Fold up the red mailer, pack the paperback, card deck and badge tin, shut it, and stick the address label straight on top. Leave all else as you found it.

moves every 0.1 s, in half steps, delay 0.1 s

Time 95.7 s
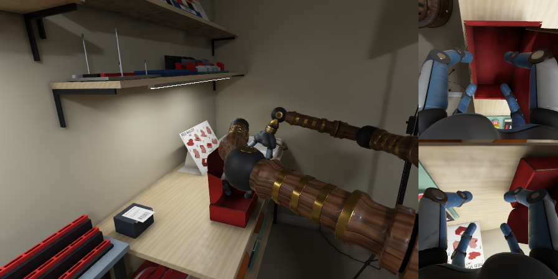C516 R560618547455589497417457463090t500444678i554500678m500554678r446500678e685576505 L531629485501600499407500462090t500556678i554500678m500446678r446500678e526557381

Rt500498501 L487582496m500496501
L492576485
L493562479e491530489
L495548482
L498536491502500501500
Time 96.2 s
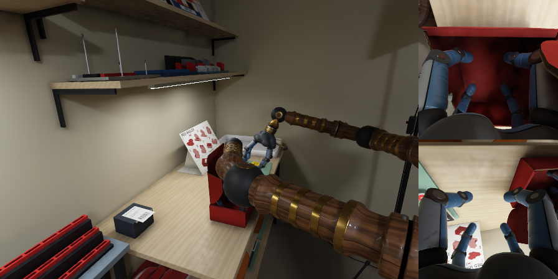C516 R560618547455589497418457463095t500442679i557500679m500557679r443500679e685576505 L527648484500600499407500462096t500557679i557500678m500442679r442500678e524565379

L501520496
hold
Li501499501r500500501
Lt500500501
Lr499499501
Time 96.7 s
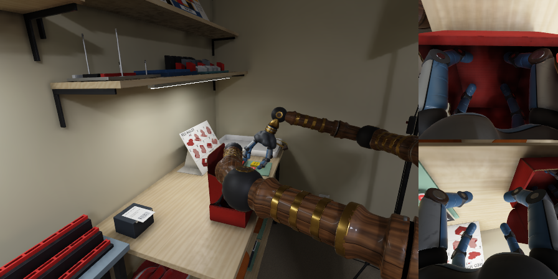C516 R561618547455589497418457463095t500442679i557500679m500557679r443500679e685576505 L526651483500600500407500462095t500558678i557501678m500443678r443500678e524567379

hold
Li501499502
R499496496 L501516496m500499501
hold
Lt500501500i502499501
Lr499500501
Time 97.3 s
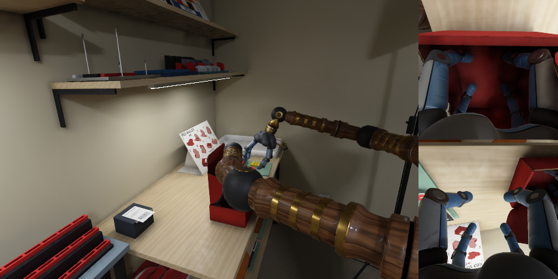C516 R560618547455589498418457463095t500442679i557500679m500557679r443500679e685576505 L526651483500600500407500462095t500557679i557500679m500442679r443500679e524567379

hold
R479498507
R442498523 Lr498500501
R414498532e395480504 Lt500501500
R408498533e386476500
R419498517e407486493 L501516496i503499501
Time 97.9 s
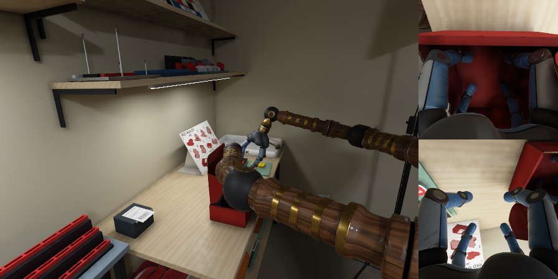C516 R547618552455589496418457463095t500442679i557500679m500557679r443500679e666573506 L526651483500600500407500462095t500557679i557500679m500443679r443500679e524568379

R435498488e436494493
R459496462e472500496 Lm500498500
R486498444 Lm499498500
R517498445 Lr497499501
R550498456 Lt500501501i503499502
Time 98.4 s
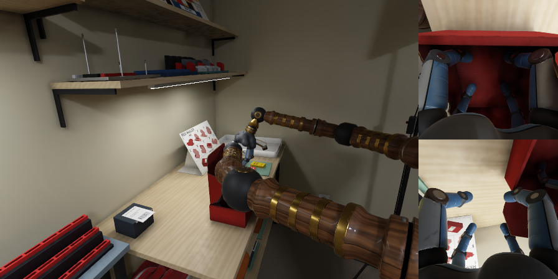C516 R535618545455589498417457463095t500442679i557500679m500557679r443500679e663573505 L526651483500600500407500462096t500558679i558500678m500443679r443500679e524567379

R560498456e565516504
R549498443e558510501 Lr496499502
R527504431501498498500e537506500
R503510420505498495500m505500500e513504499 Lt500501500i503498502
R478518421510498494500e485500500
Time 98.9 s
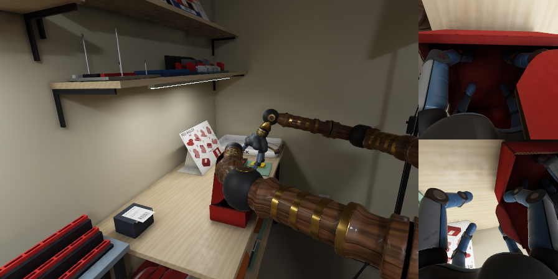C516 R547618533455589499417457464094t500442679i557500679m495556679r443500679e677575506 L526651483500600500407500462096t500558679i558501679m500442679r443500679e524567379

R458528434510498494500e463500500
R447526458510500494500m505504500 Lt500499499r495500501
R443522480m504504500 Li503498501m500501500
R445518497m503504500
R448516508m501503500 Lr495501501
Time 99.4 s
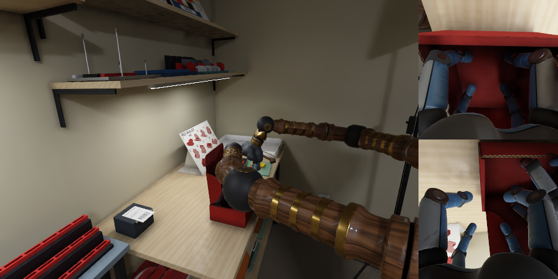C516 R535625519458591506415464461095t500442679i557500679m503557679r443500679e666575505 L526651483500600500407500462097t500558678i557500679m500441679r443499679e524567379

R460510510m499503500
R480504505 Lr494501501
R494500500m497504501 Lm501501500
R496500499m496505502
R510496494m495505502e506494502 Lm501501500
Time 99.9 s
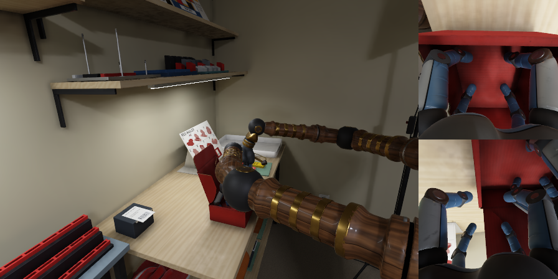C516 R528627521458591506416463461093t500442679i557500679m505556678r443500679e660576505 L526651483500600500407500462096t500558678i557500679m499442679r443500678e524568379

R539490486m494506502e534492505 Li504498502
R567482481496500501500m494506502e565502506 Lm501502500
R584476480493500502500m495505501e580508503 Lr494501502
R594474482491498504500m497502500e589512500
R597472485489496503500m499501500e593518495
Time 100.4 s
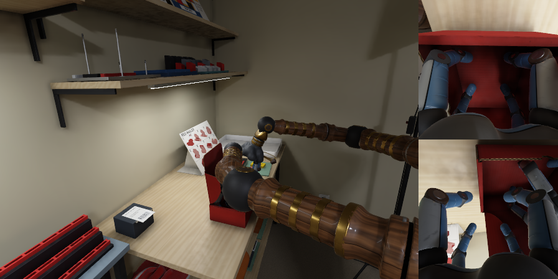C516 R543623517456590503416461462099t500442679i557500679m498561680r443500679e679576506 L526651483500600500407500462095t500558678i557500679m500443679r443500678e524568379

R577478492489498503500m502498499e566516493 Lr494501502
R537488496m503497499e532502496
Rm502497499e500500500 Li505498502m501500501
hold
Li505498502m500499500
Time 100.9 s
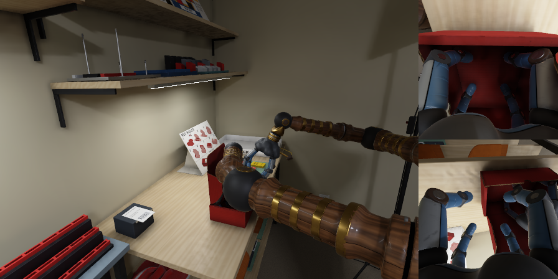C516 R556619515455589497418457463097t500442679i557500679m499559679r443500679e689578505 L526651483500600500407500462095t500558678i557500679m500443679r443500679e524568379

Lr493501502
hold
R502500499 Li505498502
R502500499
Li506498502
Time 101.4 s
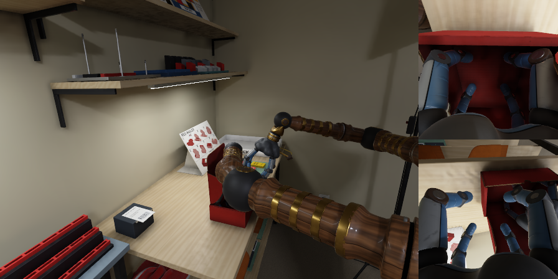C516 R556619515455589497418457463097t500442679i557500679m499559679r443500679e689578505 L526651483500600500407500462095t500558678i557500679m500443679r443500679e524568379

hold
Li506498501
R506500502501500498500t500503500i497500500m501497500r503500500 L501512496t500503500i509498501m499496500r489501501
R539504517500506494500t500508500i491500500m501492500r509500500 L502490501t500509501i516498501m499489500r482501501
R574510533499512489500t500512500i488500500m500488500r512500500e545494494 L505464505500502500500t500514500i524498500m499482499r474501500
R591510540497514487500t500510500i489500500m500488500r506500500e552492492 L510434509t500516500i519500499m500482500r480500499
R593508540497514487500t500505500i495500500m500495500r506500500e550488491 L514416508t500517500i513501499m500484500
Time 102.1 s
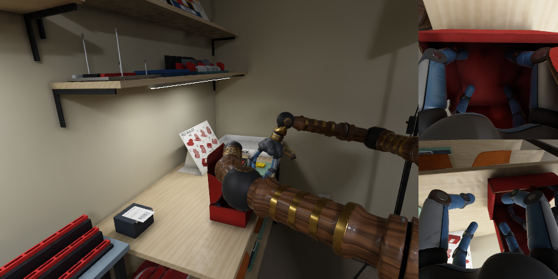C516 R567621521460592499413462469077t500452679i548500679m500550679r452500679e698577503 L527646484500600500407500463120t500569679i575498680m499430679r423501680e525564380

R591510540497514487500t500501500r502500500e546492490 L514414502t500517500i512502499m501485500r491499499
R589514539498514485500t500504499i494500498m500495498r508500498e540492490 L515416492t500517500i513501500m500484500r489499500
R587514539498512485500t500501500i499500500m500498500r502500500e538490490 L534434474t500519500i515501500m500483500r486500500
R588512541498514485500t500503499i496500499m500496499r504500499e536490489 L556456455t500513500i513500500m500486500r487500500
R588510541498514485500t500499501i502500501m500500501r498500501e534492489 L565468445501502498500t500507500
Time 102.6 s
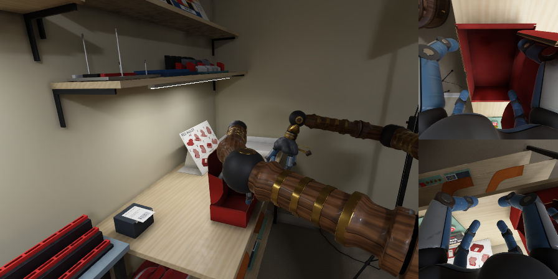C516 R593625533471596501406472481066t500457678i542500678m500543678r458500678e713574500 L534626482500600500407500463175t500598679i597500679m500404679r404500679e521553376

R589512539498514485500e530490490 L559476437503508497500i503500500
R589514539498514485500m500501501e532488488 L529490425509518490500r499500500
R588512541498514485500e527488491 L499502413513526485500e428520407
R586510541498514485500e523490492 L478512407515532483500e426536392
R588512541498514485500e521490491 L471514409517534482500e431546381
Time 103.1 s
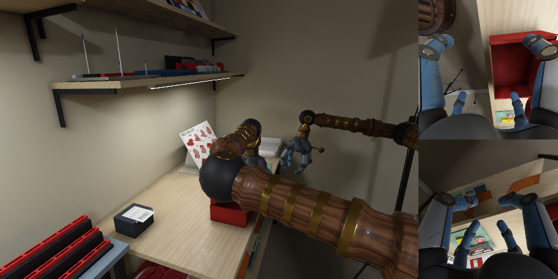C516 R619629545484599502401485495068t500456679i543500679m500544679r457500679e723571496 L542622462506599509403508478184t500602679i602500679m500399679r398500679e504553353

R590514542497514487500e519492491 L469516410518534480500e443554383
R588512541497514487500e517492492 L471516411517534482500e451560385
R590512542498514485500e512490495 L471516411517534482500e465566387
R583512538500512485500e507490496 L471514417517530484500e475566396
R550506522500508492500 L481510447511518491500e489542437
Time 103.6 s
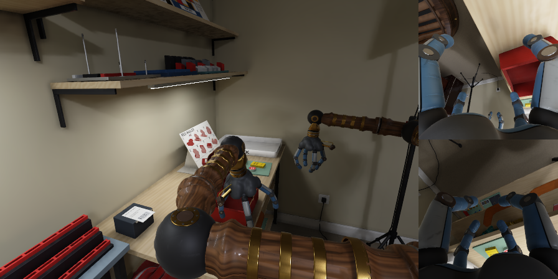C516 R644633557497600500400497509068t500456679i544500679m500544679r457500679e729568493 L535626439526594521404524514184t500602679i602500679m500399679r398500679e492569319

hold
hold
R499498498 L500500500498500499500
hold
hold
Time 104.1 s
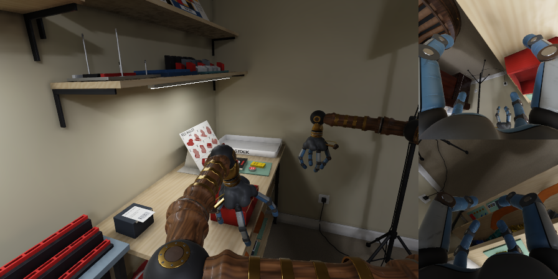C516 R648634559499600500401499511068t500456679i544500679m500544679r457500679e729568493 L533627435530593522405526519184t500602679i602500679m500399679r398500679e492570317

hold
L499498496
R499498496 L500498494
hold
hold
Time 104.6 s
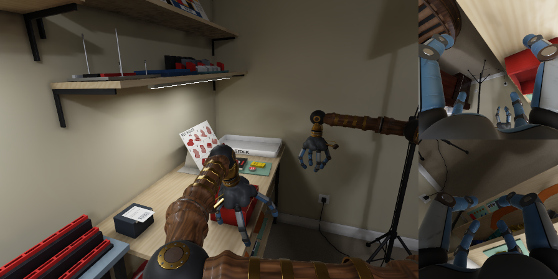C516 R648634559500600500401500511068t500456679i544500679m500544679r457500679e729568493 L533627434530593522405526519184t500602679i602500679m500399679r398500679e491570316

hold
B500498502
B500492508
B499483517
B499474525
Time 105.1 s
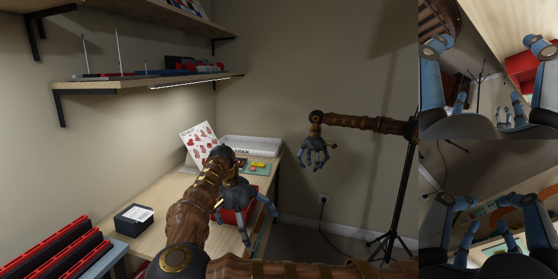C516 R645634560500600500400500509068t500456679i544500679m500544679r457500679e728568494 L533627433530593523405526518184t500602679i602500679m500399679r398500679e493570316

R502500501 B499466532
B499459539
B499453545
B499449550
B499446554
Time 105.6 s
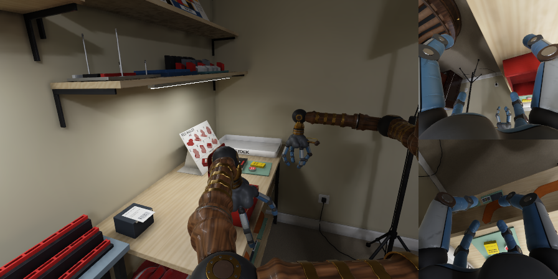C516 R622634576499600500400499493068t500456679i544500679m500544679r457500679e714568526 L533627432526593527404526501184t500602679i602500679m500399679r398500679e514570309

B499444556
B499443556
B499444555
B500447552
B500450549
